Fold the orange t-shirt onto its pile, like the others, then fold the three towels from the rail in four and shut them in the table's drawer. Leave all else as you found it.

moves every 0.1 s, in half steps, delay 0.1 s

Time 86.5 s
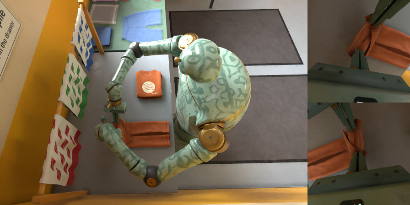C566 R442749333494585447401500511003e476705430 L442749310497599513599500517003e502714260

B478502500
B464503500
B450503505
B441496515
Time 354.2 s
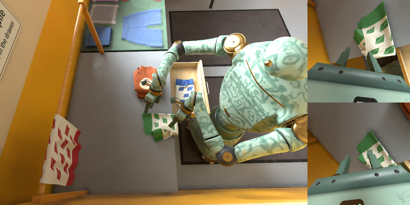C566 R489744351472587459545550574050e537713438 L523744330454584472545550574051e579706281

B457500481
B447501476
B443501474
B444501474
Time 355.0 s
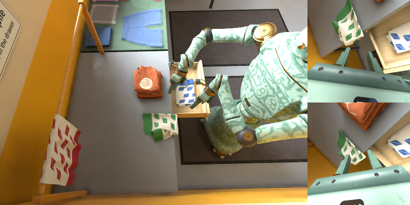C566 R528743385466586463554550568050e585713464 L560743360450584477554550568051e607706303

hold
hold
hold
hold
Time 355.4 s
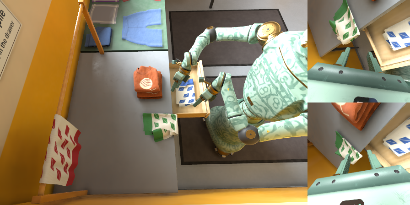C566 R528744385467587463554550568050e585713464 L559744360450584478554550568051e607706304

hold
hold
R503502493497504501503 L497502488497504501503
R507502484495508502505 L497502477495508502506
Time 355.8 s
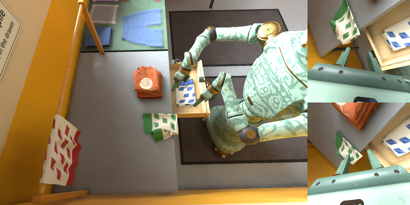C566 R528744384466586463555551567054e586713464 L559744359450584478555551567054e608706303

R510504478494510504500 L497504468494512504500
R510506478491512505503 L494506464493514506504
R510506476491514505500 L491506461492516508500
R512506473491516505504 L491506461494518508504
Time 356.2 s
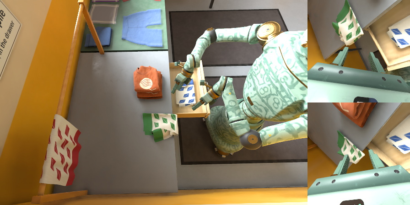C566 R530744380461583461558555560058e586716463 L558744353445581479558555559061e610707295

R514508469489516506500 L490510458494518508500
R514512469488516508500 L488512458492520509504
R515516470490518509500 L487514459491520511500
R516516468490520509505 L489516460493522512504
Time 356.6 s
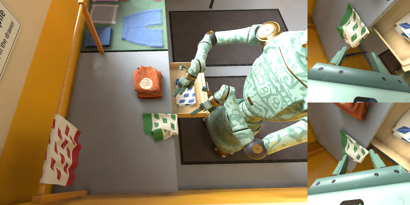C566 R533746374452578460562563548062e588721459 L556746344437576483562563547069e614709284

R516516468489520510500 L487518459493524512500
R516518468491520511503 L486518461493524512504
R517520470491520511500 L487520466494524513500
R517522470491520511504 L485520469495524515504
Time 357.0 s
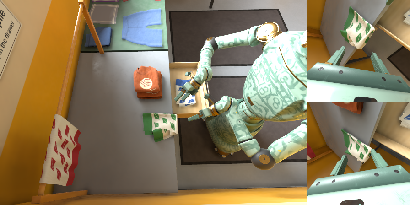C566 R537750366439570463563571531070e591728453 L552750335427568492563571531077e621709273

R517524470492520514500 L486522472495522515500
R515526471494520515500 L487526475496522514504
R514530473494518513500 L485530478496522514500
R513532475494518513500 L486532481496522514503
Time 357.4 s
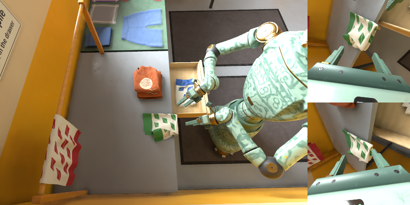C566 R540755359428562469559579518074e596737445 L549755329419559503559579518085e627709266

R513536475494518513500 L489534484496522514500
R512536477496518514500 L490536487499522513500
R511536479497516512500 L491536490499520513500
R511536481497514512500 L492536492500518511500
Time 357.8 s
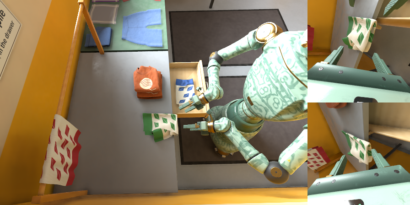C566 R542762355419554476554584509074e602743437 L546761327416552514553584509088e631711262

R510534482497514512500 L493534495500516511500
R507530484498512510500 L493530497500516509500
R506530487499510508500 L495528498500514509500
R504526491499510506500 L496526498501512507500
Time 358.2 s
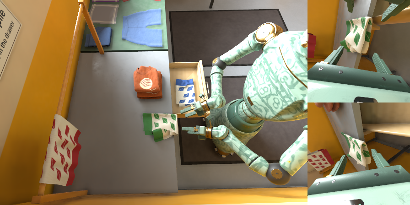C566 R544768351414547483548588503074e607746430 L545768326414546524548588502088e634715262

R505516493 L498516499
hold
hold
hold
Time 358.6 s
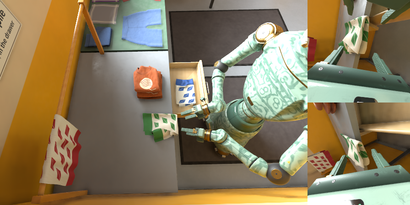C566 R544771350412545486546589501074e608747428 L544771325414544528546589501088e635717262

R495508502 L497508501498500504503
R488514501 L495516502499500508507
R484518502 L493520501500500511500
R482520501499500502500 L491520500500500511505
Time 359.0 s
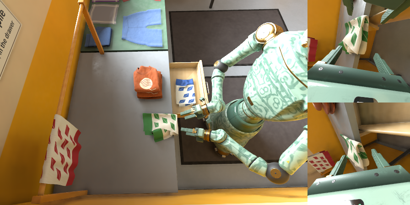C566 R542773350412545486546589501074e607746428 L543773326413540527542591501095e636721264

R480518500 L488520501500500511500
R478514501 L486518503499500513500
R476512500 L481514503500500511500e496514518
R472508499 L476508500e487504514
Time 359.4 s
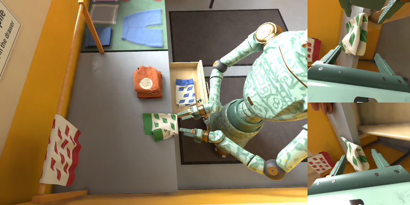C566 R538776350412545486545589501074e605745427 L540776326410533527534594500100e637727269

R470506498 L470504500e485500515
R472506499 L467504501499500502500e483500519
R472504499 L467502501500500504500e482500521
R474504500 L467504501
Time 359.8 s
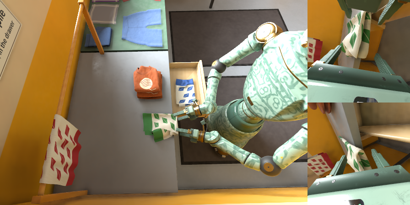C566 R531777350412545486545589501074e602742425 L534777326409531527532595500100e634728273

R478502501 L470504500499500502500
R482500501 L476502500
R489502500 L487502501
hold
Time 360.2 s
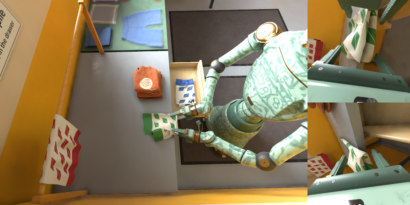C566 R527777350412545486545589501074e600741424 L528777326409530527531595500100e632728277

hold
R502500501
hold
R500502500500500500493 L500502500500500500488
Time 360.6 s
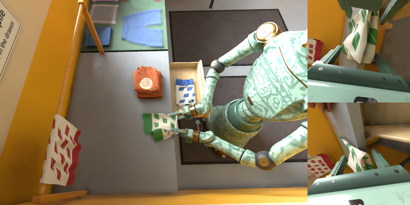C566 R527777350412545486545589501074e600741424 L528777326408530527531595500100e632728277

R502500501 L500498500502500501500
R504496500500500500491 L503494499502500501484
R508494501 L509492500
R510494502500500500490 L513492499500500500486
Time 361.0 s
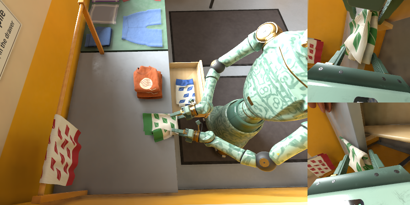C566 R528776350412545486545589501048e600741425 L529775326408529528531595501062e632727276

R511494500 L515492500
R511494500500500500490 L513492499500500500486
R511494500 L511494500
R509494500500500500491 L506494501500500500488
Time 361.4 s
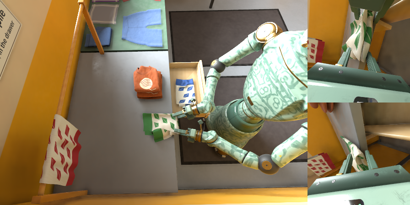C566 R530774350412545486545589501038e601742426 L531774326408530527531595501046e633726273

L502498501
R500500500500500500490 L496502500499500502490
R498504499500500500490 L493506501
R496504500500500500493 L492508499500500500490
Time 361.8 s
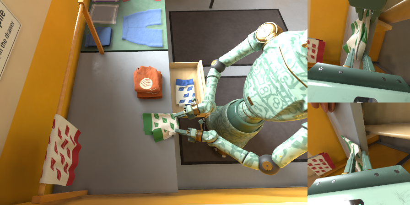C566 R530774350412545486546589501019e601742426 L531773326408529527530595500024e633726273

R498506499 L496508500
R500508500500500500494e493496501 L500510500500500500493
R504508500500500500494 L502510501500500500493
R504506502500500500495 L502508501
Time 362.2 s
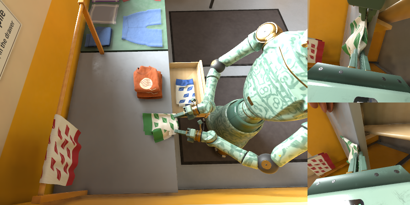C566 R530775350412545486545589501004e601742426 L530775326408529527531595501009e633727274

hold
hold
L501504498
hold
hold
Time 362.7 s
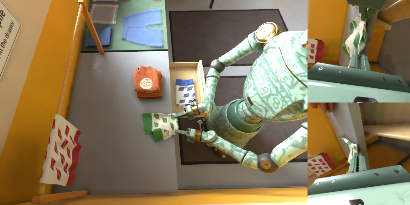C566 R530775350412545486545589501003e601742426 L530775326408529527531595501009e633728274

hold
R502492501501500498500 L500490500500500496500
R504482500501500494500 L503480499500500491500
R506474501501500494500 L505474498501500487500
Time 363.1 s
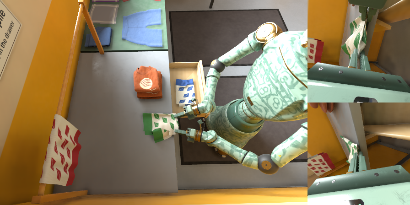C566 R530773350413547486547588501003e601742426 L531773326409532528534594501009e632724272

R504470500501502494500 L505472498502500486500
R504468500501502494500 L504468500500500485500
R504466500501500492500 L503466499499498482500
R504464502501500492500 L503464499499498482500
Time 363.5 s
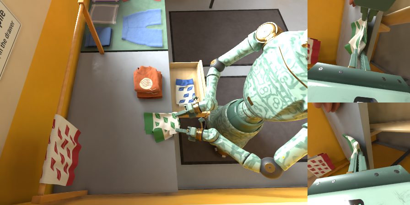C566 R531765350416552486553585502003e600741426 L532765326414544527546589501009e627712267

R502462501500500489500 L502462501501498483500
R500458500500498489500 L500460500501498483500
R497456501500496489500e482486496 L500456500501496483500e473416497
R497454501501496487500e481482494 L500452500501496483500e476414500
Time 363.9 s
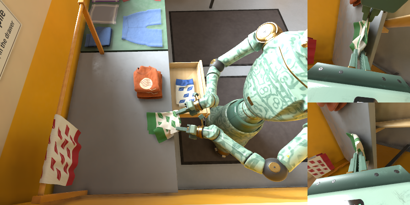C566 R531757350420558485559581502003e598740425 L532757326419553526555583502009e622697266

R497452503501496487500 L499452502501496483500e481414503
R497450503501496487500 L499450502501496483500e480414511
R497450503502496486500 L499450502501494483500e483412514
R495452502502494486500 L499450502501494483500e488410519
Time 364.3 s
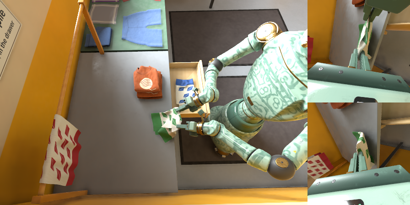C566 R530745350428567483567574506003e595736423 L532745327427564524566575505009e618680267

R495450502502492486500 L501450503503492484500
R493450506504488486500 L504448506505486485500
R493450506504484486500 L506450507505482485500
R492452508505480485500 L509450510505480485500
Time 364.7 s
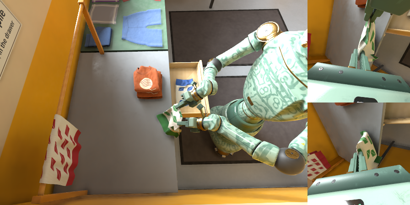C566 R529735351436574479573567513003e590731420 L532735328431570519573567513008e616665272

R494454508506478485500 L512452512506478485500
R494456508506478487500 L515458515506478485500e503444528
R494460508506480487500 L517462516506478485500e502446529
R496468509506478487500 L517468516506478487500
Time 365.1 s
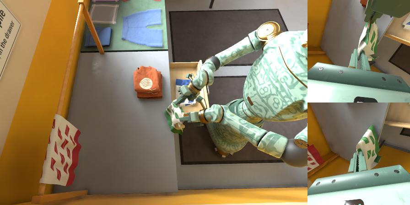C566 R527725353448581473577558528003e585724418 L535725330437577512576558528008e616654277

R499476506507476490500 L517476516507476490500
R499484506508474491500 L517482516508474491500
R499484506510472493500 L516484518510472493500
R502486505509470495500 L518484519509470495500
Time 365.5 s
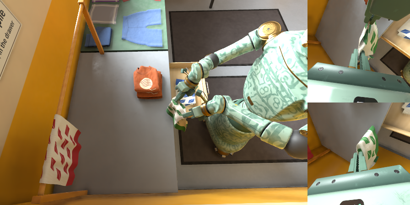C566 R527720354460586469573550546003e582718418 L538720334441581505573551546008e616648283

R502488505507472494500 L521488522509472495500
R502488505507474494500 L519490521507474494500
R503492503507474494500e488478493 L518492519507474494500
R503494503506476496500 L518492519507476494500
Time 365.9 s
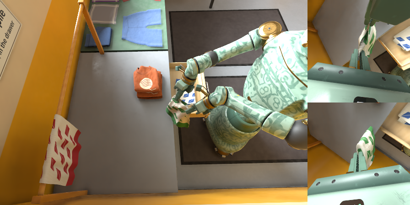C566 R527718355471590466564544563003e579714418 L542718338444583497564545563008e616643290

R503496503506478496500 L521496518507478494500e505476528
R503496503506480496500 L519496517506480496500e505476528
R505498504506482496500 L518498519506482496500
R504498502505482498500 L517500516506484496500
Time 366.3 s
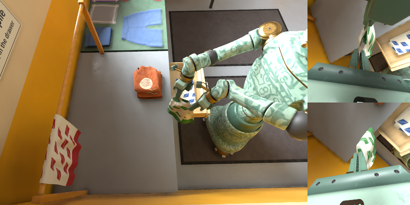C566 R528716356479592466555540574003e578711418 L546716342448585492554540574008e616639296

R504500502503484497500 L516502514505486498500
L508500506503492499500
L504500502
hold
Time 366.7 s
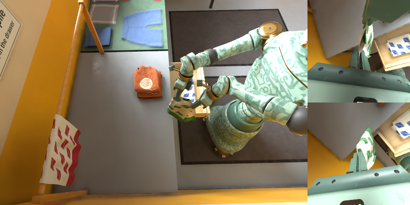C566 R528716356483593466550538578003e577709417 L548716344450586491550537578008e616638298

L502502501
hold
hold
hold
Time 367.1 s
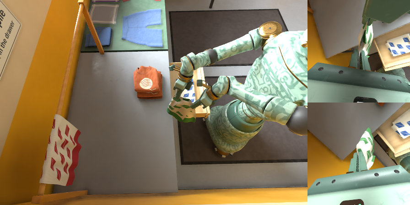C566 R528716356483593466550538578003e577709417 L548716344450586491550537578008e616638298

L502502501
hold
hold
L502500501
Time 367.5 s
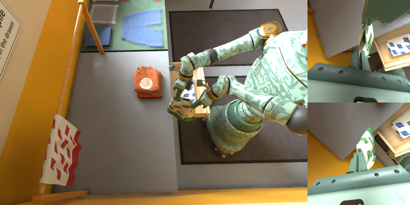C566 R528716356483593466550538578003e577709417 L548717344450586491550537578008e616638298

hold
hold
hold
hold
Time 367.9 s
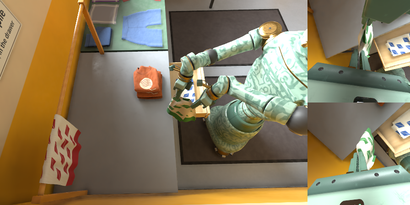C566 R528716356483593466550538578003e577709417 L548716344450586491550537578008e616638298

hold
hold
hold
hold
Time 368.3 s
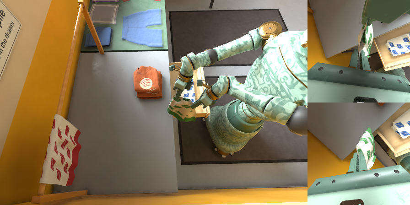C566 R528716356483593466550538578003e577709417 L548716344450586491550537578008e616638298

hold
hold
hold
B499497503
B497491507
